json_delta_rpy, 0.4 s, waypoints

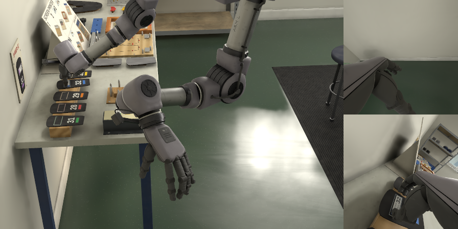R 278 -624 60, -2 -14 -99, -44 -89 13, 45, tips 16 20 123, 23 80 125, 5 80 125, -11 40 66, -27 38 59. L 464 375 257, 19 7 -98, 18 -98 -3, 96, tips 15 12 123, 26 -105 124, 5 -106 125, -16 -106 122, -40 -102 103. Base. Camera 980 1209 1040, -47 -71 -52, -83 56 -1

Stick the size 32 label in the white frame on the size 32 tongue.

{"right": {"position": {"x": -10.2, "y": -0.8, "z": -14.2}, "rotation": {"roll": 0.2, "pitch": 0.9, "yaw": -0.5}, "grip": 0.69, "thumb": {"thumb_x": -2.5, "thumb_y": -22.1, "thumb_z": 0.6}, "index": {"index_x": 0.2, "index_y": 0.1, "index_z": 0.0}, "middle": {"middle_x": 0.0, "middle_y": -0.5, "middle_z": 0.3}, "ring": {"ring_x": -0.2, "ring_y": -0.4, "ring_z": -1.7}, "little": {"little_x": -0.3, "little_y": 0.0, "little_z": -0.4}}, "left": {"position": {"x": -1.1, "y": 2.7, "z": 0.7}, "rotation": {"roll": 0.1, "pitch": 0.1, "yaw": 0.0}}, "base": {"forward": 0.0, "left": -0.1, "turn_left": 0.0}}
